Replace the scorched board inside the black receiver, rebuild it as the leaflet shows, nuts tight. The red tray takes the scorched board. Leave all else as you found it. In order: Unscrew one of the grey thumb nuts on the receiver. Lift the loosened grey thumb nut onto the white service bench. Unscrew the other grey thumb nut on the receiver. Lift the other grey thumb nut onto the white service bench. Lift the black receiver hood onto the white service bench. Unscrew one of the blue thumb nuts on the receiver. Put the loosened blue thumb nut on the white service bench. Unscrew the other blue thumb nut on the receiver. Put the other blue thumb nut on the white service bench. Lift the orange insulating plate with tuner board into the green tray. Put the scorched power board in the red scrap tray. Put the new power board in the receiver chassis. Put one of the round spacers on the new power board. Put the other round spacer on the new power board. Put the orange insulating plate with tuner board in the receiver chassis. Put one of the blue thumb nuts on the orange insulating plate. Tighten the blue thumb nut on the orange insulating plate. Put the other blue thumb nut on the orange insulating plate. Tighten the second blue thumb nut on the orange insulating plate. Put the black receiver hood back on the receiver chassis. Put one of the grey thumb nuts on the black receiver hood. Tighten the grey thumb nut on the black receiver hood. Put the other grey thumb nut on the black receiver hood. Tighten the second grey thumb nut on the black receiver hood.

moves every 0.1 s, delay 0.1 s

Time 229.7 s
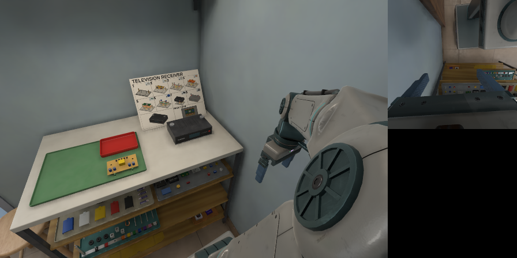C537 R563613336500600500413499451110e531527259

hold
B505500496
B518500488
B535499476
B547499468
B549498466
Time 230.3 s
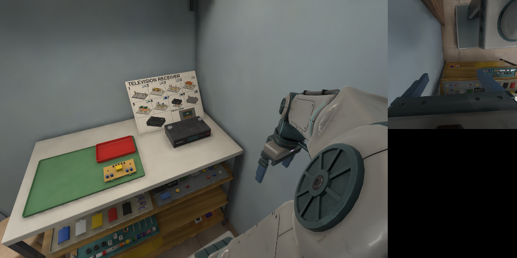C537 R563613336499600500413499451110e531527259

B540499473
B523499483
hold
hold
hold
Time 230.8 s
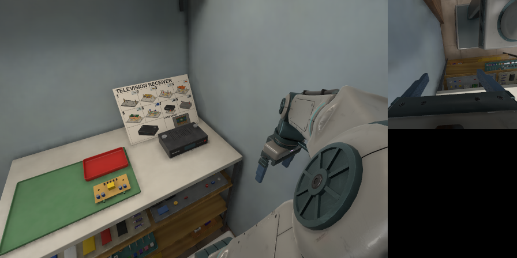C537 R563613336500600500413499451110e531526259

hold
hold
hold
R486500511500513500460
R470500523500526500460
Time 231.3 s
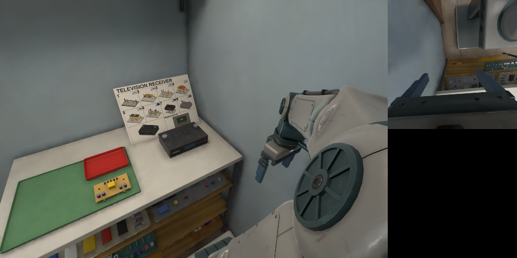C537 R563613336499600500412499452110e531527259

R458500533500537500460
R455500536500540500464
R454500537501542500500
R453500537501543501500
R452500536501543501500
